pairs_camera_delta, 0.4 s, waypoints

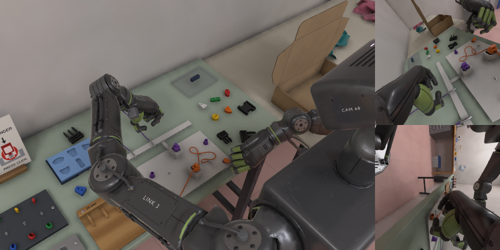R 134 106 1097, -70 22 68, -44 62 -65, 13, tips 17 27 106, 17 67 108, 6 44 74, -10 40 66, -21 40 60. L -120 10 1124, 2 73 69, -78 44 -44, 6, tips 17 -32 107, 18 -63 108, 6 -43 74, -10 -40 66, -21 -39 59. Base. Camera 901, 8 -67 -74

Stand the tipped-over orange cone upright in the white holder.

R: position x=-18 y=+6 z=+18 rotation rx=-0.3 ry=+1.1 rz=+1.2 grip=+1 thumb thumb_x=+0 thumb_y=+0 thumb_z=+0 index index_x=+0 index_y=+0 index_z=+0 middle middle_x=+0 middle_y=+0 middle_z=+1 little little_x=+0 little_y=+0 little_z=+0 | L: position x=+0 y=+0 z=+0 grip=+1 thumb thumb_x=+1 thumb_y=+0 thumb_z=+0 index index_x=-1 index_y=+0 index_z=+0 middle middle_x=+0 middle_y=+0 middle_z=+0 ring ring_x=+0 ring_y=+0 ring_z=+0 little little_x=+0 little_y=+0 little_z=+0 | base forward=+0 left=+0 turn_left=+0.0
